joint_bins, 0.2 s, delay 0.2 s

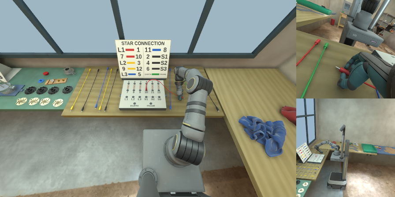R joints 20 63 21 65 -24 98 -146, 440 -110 -2, -15 -37 -92, -92 38 0, 8, tips 14 24 90, 15 53 92, 5 36 62. Torso joints 525. Base. Head 0 57. Camera 10 158 664, 54 0 -84, 0 -100 0

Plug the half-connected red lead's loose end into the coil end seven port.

128 128 128 128 128 128 128 1 128 129 128 128 126 128 128 128 128 128 128 128 128 128 128
